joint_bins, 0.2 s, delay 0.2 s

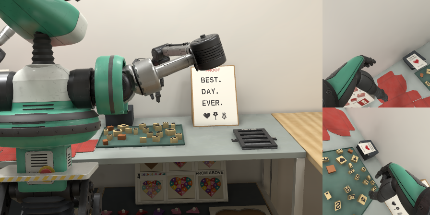R joints -4 109 18 116 95 -48 11, 512 -315 161, 3 -9 -100, 92 40 -1, 28, tips 15 16 125, 15 74 125, 6 43 74, -10 40 66, -21 39 59. L joints 115 15 -55 73 59 -108 46, 587 50 400, 0 0 -100, -100 0 0, 96, tips 15 12 123, 21 -106 124, 4 -106 125, -13 -107 122, -28 -104 102. Torso joints 185. Base. Camera -1196 -367 551, 97 2 -25, 1 -100 -4

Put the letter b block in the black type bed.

100 141 135 122 127 152 119 65 128 131 128 128 129 128 128 128 129 128 128 129 128 128 129 128 128 128 128 128 128 128 255 128 128 128 128 128 128 128 128 128 128 128 128 128 128 128 128 128 128 128
